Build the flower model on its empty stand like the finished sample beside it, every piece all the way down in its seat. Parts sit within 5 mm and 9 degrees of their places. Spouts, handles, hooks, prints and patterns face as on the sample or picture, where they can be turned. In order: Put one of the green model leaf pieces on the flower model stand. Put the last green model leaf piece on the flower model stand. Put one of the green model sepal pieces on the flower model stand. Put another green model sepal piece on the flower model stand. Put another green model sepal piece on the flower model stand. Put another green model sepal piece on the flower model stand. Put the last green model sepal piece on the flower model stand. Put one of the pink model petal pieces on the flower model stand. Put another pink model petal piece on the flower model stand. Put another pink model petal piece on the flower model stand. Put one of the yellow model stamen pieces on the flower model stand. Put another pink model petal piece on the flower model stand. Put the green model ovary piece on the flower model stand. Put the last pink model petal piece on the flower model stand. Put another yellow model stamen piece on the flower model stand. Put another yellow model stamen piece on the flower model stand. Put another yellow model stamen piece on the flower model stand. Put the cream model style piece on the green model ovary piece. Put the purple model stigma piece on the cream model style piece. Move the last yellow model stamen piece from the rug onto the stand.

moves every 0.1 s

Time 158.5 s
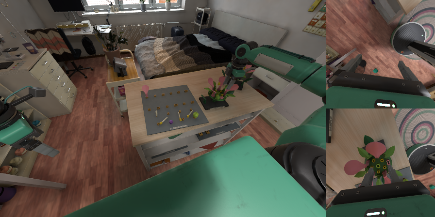C549 R600605390499600501507501400043e646554306 L404587287500600500582500443110e344548219

R464481474500461500500e495492507
R457492469500453500500
R454502466499449501500
R452512465499448501500
R452520465499448500500
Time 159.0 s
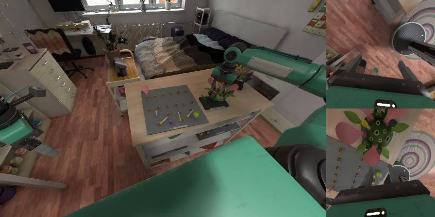C549 R576604373500600501582501443043e646553306 L404587287500600500582500443110e344548220

R454528466499450500500
R457533469499453501500e484496525
R464535474500461501500e481496527
R471534478500468501500
R481531484500478500500
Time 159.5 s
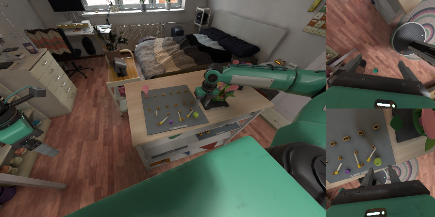C549 R556621359499600501599500513043e641553314 L404587287500600500582500443110e344548220

R489526490500486500500
R495520495500493501500
R499515498
R502510499500500500500
R502506499
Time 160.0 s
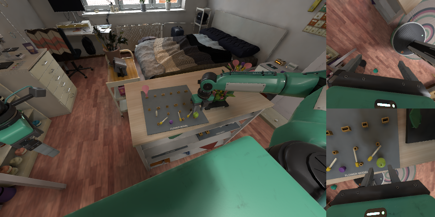C549 R554629357499600501597500522043e639554317 L404587287500600500582500443110e344548220

hold
R501502500
hold
hold
hold
R502506500
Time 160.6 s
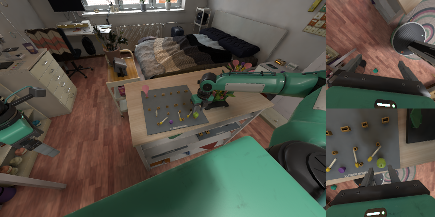C549 R553630357499600501598500522043e639554317 L404587287500600500582500443110e344548220

R503512501500500501500
R503519501
R503522501
R502522500501499500500
R501520499
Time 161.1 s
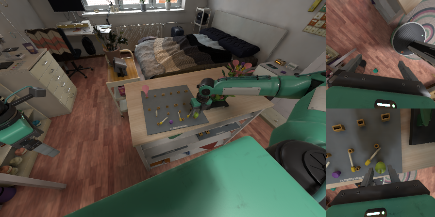C549 R554639358499600501597501523043e638557319 L404587287500600500582500443110e344548220

R501515499
R502509500
hold
hold
R501501499500500500460
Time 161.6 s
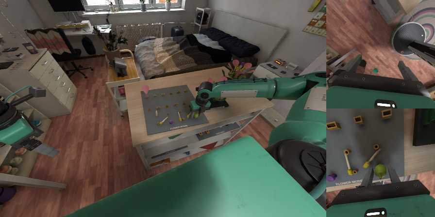C549 R554643358499600501597501523043e637558320 L404587287500600500582500443110e344548220

R501501499500500500460
R501501499500500500467
hold
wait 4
R502499500
R502497500
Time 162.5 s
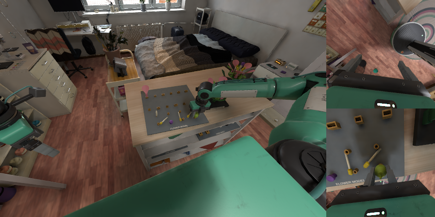C549 R554643358499600501597501523031e637558320 L404587287500600500582500443110e344548220

R501493499e494495508
R501490499e495494508
R502489500e495495506
R502490499
hold
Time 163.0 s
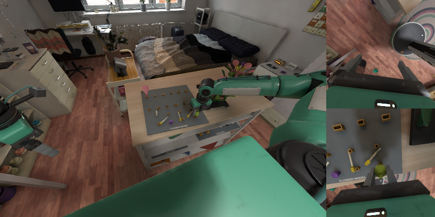C549 R554637358499600501597501523031e638556318 L404587287500600500582500443110e344548220

R501499500
hold
hold
R501499499
R501496499
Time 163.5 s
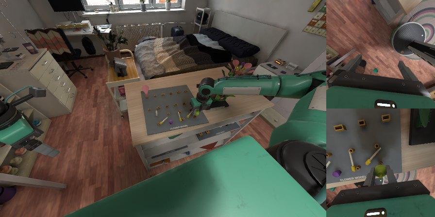C549 R554637358499600501597501523031e638556318 L404587287500600500582500443110e344548220

R502488499
R502480500
R504469501
R507461504
R515457512499501500500
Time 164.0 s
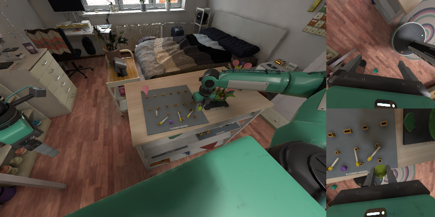C549 R555623359499600502597501523031e640554315 L404587287500600500582500443110e344548220

R525455520
R537455530
R546458538
R551466542e499491500
R551478542
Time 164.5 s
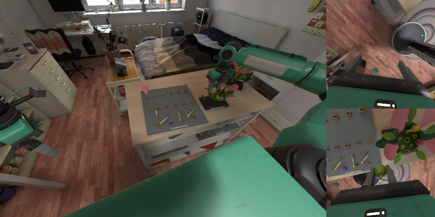C549 R574600375498600501597501522031e644551309 L404587287500600500582500443110e344548220

R548495540
R544513535
R536525528
R527530521
R517531513
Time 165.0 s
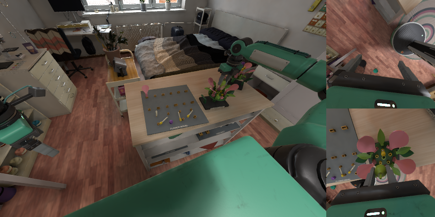C549 R594605392498600501597501522031e644552310 L404587287500600500582500443110e344548219

R509529507
R504524502
R502518500
R501512499
R501507499
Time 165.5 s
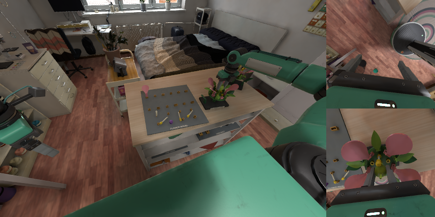C549 R597616395499600501597501522031e643553311 L404587287500600500582500443110e344548219

R501504499
hold
hold
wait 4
R502502499
R502503499
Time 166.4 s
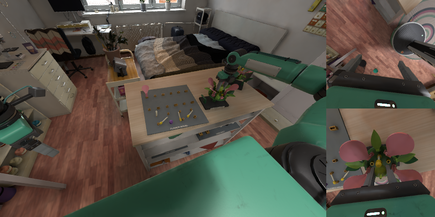C549 R597617394499600501597501522031e643553311 L404587287500600500582500443110e344548219

R502504499
R501504499
R501505499500500501500
R501506499
R502509499
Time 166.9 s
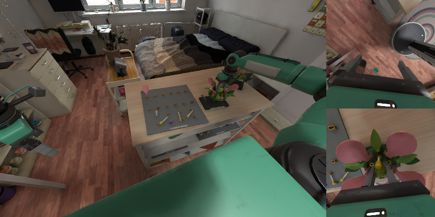C549 R597619395498600501597501522031e643554311 L404587287500600500582500443110e344548219

R502512499
R502515499
R501515499
R501511499
hold
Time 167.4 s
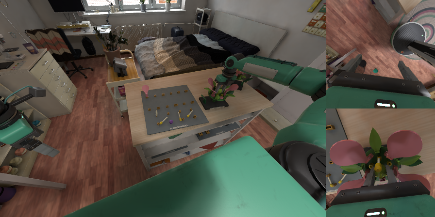C549 R597622395499600502597501522031e643554312 L404587287500600500582500443110e344548220

hold
R502506499e494496507
R502503499500500500511
R502502499
hold
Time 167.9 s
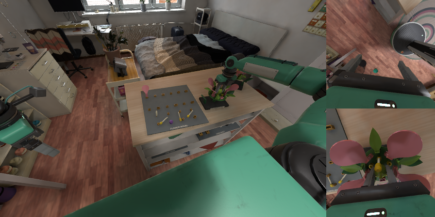C549 R597622395499600502598501522031e643554311 L404587287500600500582500443110e344548220

hold
hold
hold
hold
hold
R501498499
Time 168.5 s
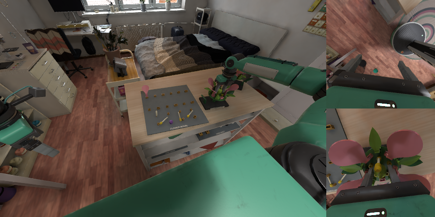C549 R597622394499600502597501522042e643554311 L404587287500600500582500443110e344548219

R501493499
R501483499
R501473500
R498467500
R493466500500500500484
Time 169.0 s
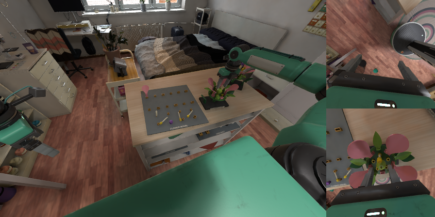C549 R596610394499600502597501522042e644553310 L404587287500600500582500443110e344548220

R483472501
R471480502499500500500
R457489503e475486532
R446497504
R440500504499500500500
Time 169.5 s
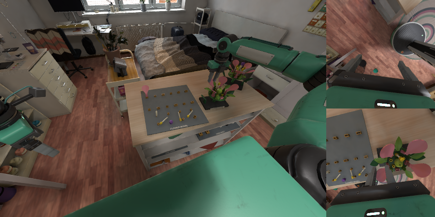C549 R574602396499600501597501522026e637548319 L404587287500600500582500443110e344548219

R438501503
R438501504e456489540
R438501504e452489539
R437501504500500500500e448491538
R437504503499500500500e444496537
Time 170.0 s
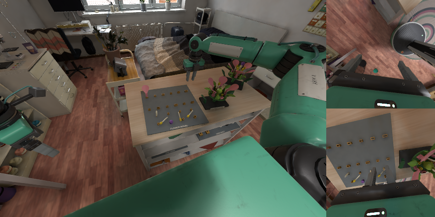C549 R540602398500600499597500522026e617543337 L404587287500600500582500443110e344548219

R437509504e440498535
R437516504e439501531
R437524504500499501500e435507529
R438530503499499500500e431513526
R437535503e428518522
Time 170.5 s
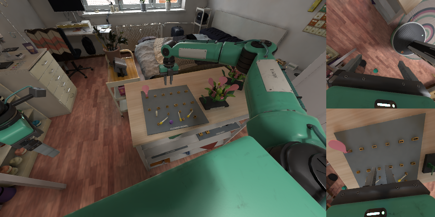C549 R505613400500600497597500523026e589545351 L404587287500600500582500443110e344548219

R438537504e426520517
R441536503500500501500e426522512
R446533503
R456528502
R465523502
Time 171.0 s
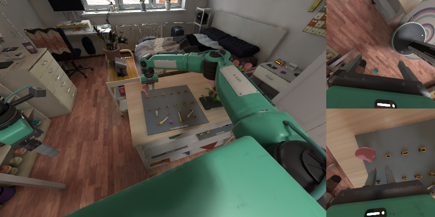C549 R476630402500600496597501523026e559556355 L405587286500600500582500443110e345548219

R477517502500500500500
R486513500
R495508500
R500505500
hold
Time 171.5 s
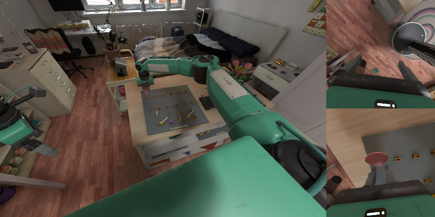C549 R470635403500600495597501523026e549560355 L405587286500600500582500443110e344548220

hold
hold
R501505497
R501511496
R501515496
R501516497e481510497
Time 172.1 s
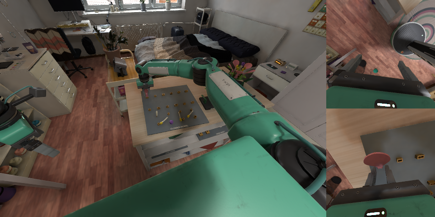C549 R470640402500600495597501523026e549562355 L405587286500600500582500443110e344548220

R502513498
R502508499
R502504499
hold
hold
R502500499500500500494
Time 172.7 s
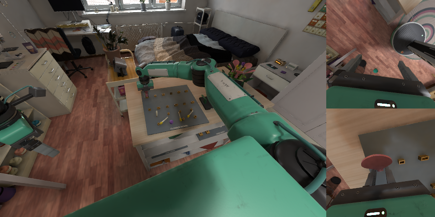C549 R469643402500600495597501523026e548563355 L405587286500600500582500443110e344548220

hold
hold
R502501499500500500494
hold
R502501499500500500494
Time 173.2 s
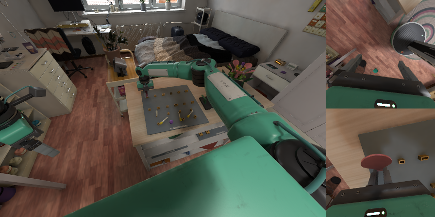C549 R470643402500600495597501523015e548564355 L405587287500600500582500443110e344548220

hold
hold
hold
hold
R502501499503500501500
R502501499506500502500
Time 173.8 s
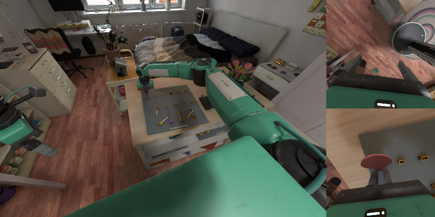C549 R470643402499600498597501523014e549563355 L405587287500600500582500443110e345548220

R502499499
R501496499502500501500
R501492499
R502489499
R502488499
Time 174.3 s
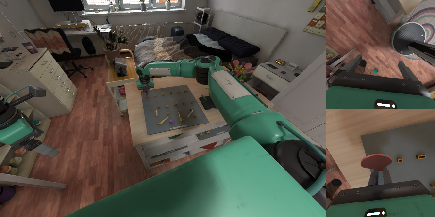C549 R470639402498600501597502523014e552561355 L405587286500600500582500443110e345548220

R502490499
R501494499
hold
hold
R502501498
hold
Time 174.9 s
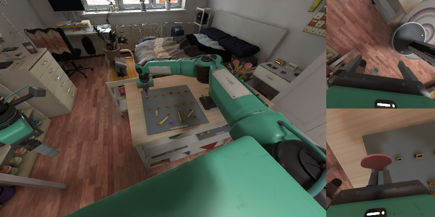C549 R470637402498600501597502523014e552560355 L405587286500600500582500443110e345548220

R502500499
R502499499
R502496499
R502488499
R504480499500499500500e490490499
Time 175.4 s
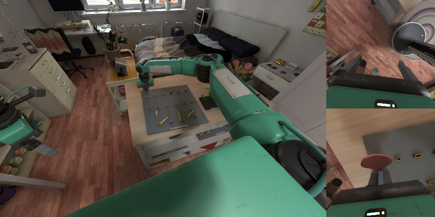C549 R470634402498600501597502523014e553559355 L405587286500600500582500443110e345548220

R510469498500494500500
R519461497500487500500
R535457495500478500500
R549456493499469499500e537479497
R559455492499461499500e544478494
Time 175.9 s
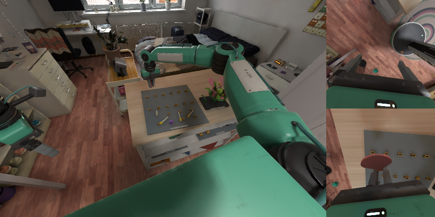C549 R483614400498600501585501552014e569547355 L405587286500600500582500443110e345548220

R565455491499456499500e547481491
R568460490500454499500e550487487
R569467491500454499500e547492485
R569479491499453499500e545499483
R569489491499453499500e543503481
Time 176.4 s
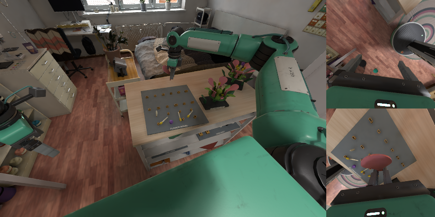C549 R517595395498600501518499598014e602541345 L404587287500600500582500443110e344548220

R569497491500454499500e541505479
R569499491500454499500e539507477
R568501490500454500500e538508474
R568502491500454500500
R568505491500453499500
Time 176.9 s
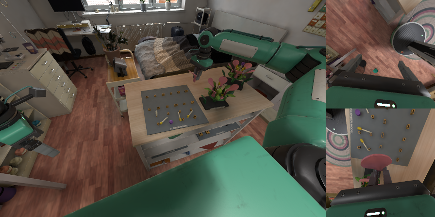C549 R553594391498600501438498578014e628546328 L404587287500600500582500443110e344548219

R567510491500454499500
R566517491500455500500
R564523491500456500500
R557529491500461500500
R548531493500467500500
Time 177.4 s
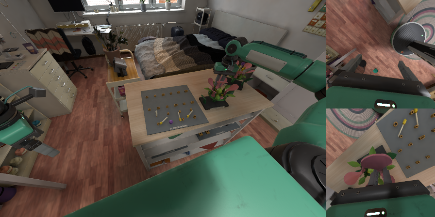C549 R587603387498600501401498510014e644553309 L404587287500600500582500443110e344548220

R536530495500475499500
R524527497500483499500
R514521498501490500500
R508516498501495500500
R504511498500498500500
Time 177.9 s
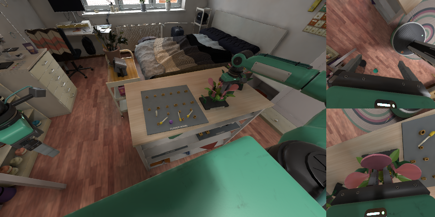C549 R598616385499600501402499481014e648556303 L404587287500600500582500443110e344548219

R501507499
R500504500
hold
hold
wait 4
R502502499
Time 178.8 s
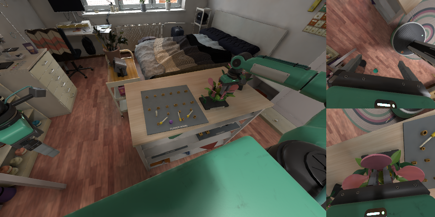C549 R598618385499600501402499481014e648556303 L404587287500600500582500443110e344548219

R502503499
R502504499
R501504500
R501506500
R501508499
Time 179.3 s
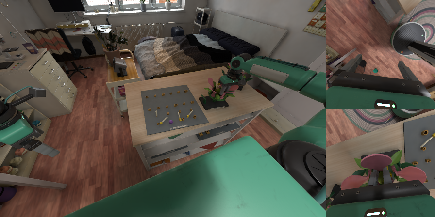C549 R598619385499600501402499481014e648556303 L404587287500600500582500443110e344548220

R502507499
hold
hold
hold
R501505499500500499490
R501510499
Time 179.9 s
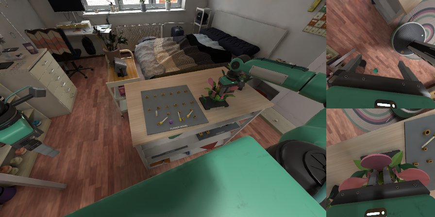C549 R598621385499600501402499481014e648556303 L404587287500600500582500443110e344548220

R502513499500500500500
R502512499
R502511499
hold
hold
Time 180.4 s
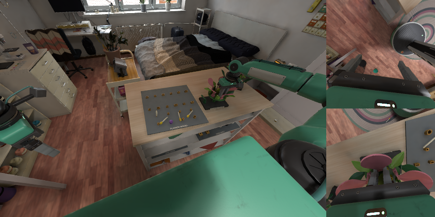C549 R599623386499600501402499481014e648556305 L404587287500600500582500443110e344549221

R502507499
R502503499500500500512
R502502499
hold
hold
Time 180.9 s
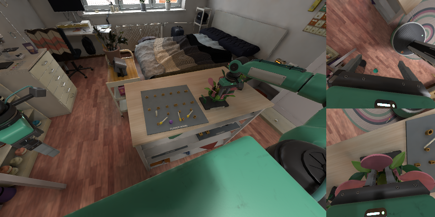C549 R598623385499600500402499481026e647556303 L404587287500600500582500443110e344548219

hold
hold
hold
hold
R501498500
R501492500
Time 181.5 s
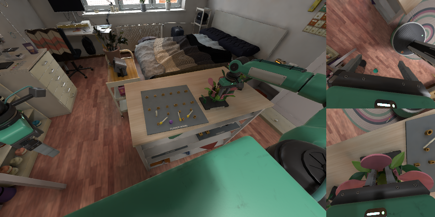C549 R598622385499600501402499481026e648556304 L404587287500600500582500443110e344548220

R501481499500501500500
R500471498500503500500
R496464496498510500500
R491463493496519500500e492491514 Le501502499
R484471490494531501500
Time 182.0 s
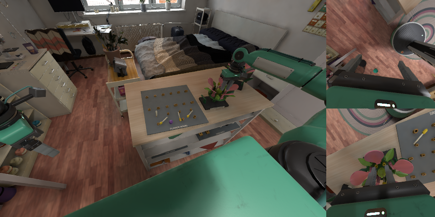C549 R596607384499600498400499496026e647554304 L404587287500600500582500443110e344548220

R478480487493541502500
R474492483491548503500
R472498483491552505500
R470501484492554507500
R470501485493554508500
